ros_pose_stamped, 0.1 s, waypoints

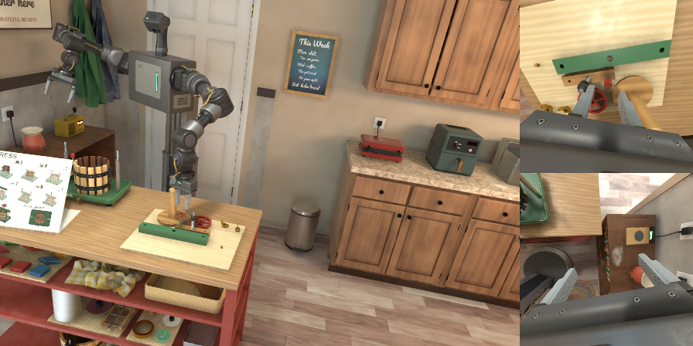R 446 -340 387, 33 -7 -94, 61 -75 27, 110. L 421 636 148, 0 0 -100, 12 -99 0, 42. Base. Camera 1378 1687 908, -75 -54 -38, -62 78 13
right_pose: {position: {x: 0.4462, y: -0.3398, z: 0.3867}, orientation: {x: 0.923, y: 0.343, z: 0.146, w: 0.093}}
right_gripper: {position: 0.1100}
left_pose: {position: {x: 0.4207, y: 0.6363, z: 0.1480}, orientation: {x: -0.998, y: -0.062, z: 0.002, w: 0.002}}
left_gripper: {position: 0.0425}
base: {forward: 0.0000, left: 0.0000, turn_left: 0.000}

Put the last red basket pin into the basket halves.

right_pose: {position: {x: 0.4460, y: -0.3400, z: 0.3870}, orientation: {x: 0.923, y: 0.343, z: 0.146, w: 0.093}}
left_pose: {position: {x: 0.4235, y: 0.6338, z: 0.1247}, orientation: {x: -0.998, y: -0.061, z: 0.002, w: 0.004}}
